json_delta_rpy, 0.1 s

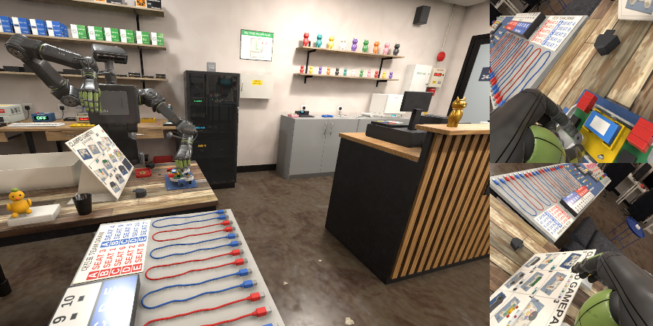R 424 -44 1106, 0 0 -100, 100 0 0, 96, tips 15 -12 123, 21 106 124, 4 106 125, -13 107 122, -28 104 102. L 600 312 805, -1 1 -100, -88 48 2, 3, tips 15 -34 123, 16 -60 124, 7 -44 67, -9 -40 59, -21 -40 54. Base. Camera 1747 138 1244, -86 40 -32, 41 91 4

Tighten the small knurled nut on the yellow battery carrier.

{"right": {"position": {"x": -0.4, "y": 0.2, "z": 0.1}}, "left": {"position": {"x": -1.4, "y": 0.4, "z": -0.2}, "rotation": {"roll": 0.4, "pitch": -0.2, "yaw": 11.1}, "grip": 0.04}}
